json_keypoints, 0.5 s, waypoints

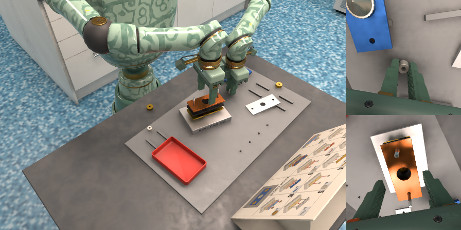R 513 16 1007, -1 1 -100, -99 16 1, 61. L 472 168 910, 1 1 -100, 99 -16 1, 15. Base. Camera 1038 -434 1668, -57 35 -74, 54 84 -2
{"right": {"points": [514.0, 14.9, 1127.5, 553.5, 9.4, 1007.2, 473.3, 22.3, 1007.7]}, "left": {"points": [471.2, 167.5, 1030.2, 489.4, 165.6, 910.3, 454.6, 171.3, 910.1]}, "base": [0.0, 0.0, 0.000]}

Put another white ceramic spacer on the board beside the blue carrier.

{"right": {"points": [513.5, 13.7, 1099.3, 553.1, 8.3, 979.1, 472.9, 21.2, 979.6]}, "left": {"points": [471.0, 167.8, 1021.9, 487.4, 166.1, 902.0, 456.1, 171.3, 901.8]}, "base": [0.1, -0.1, 0.000]}
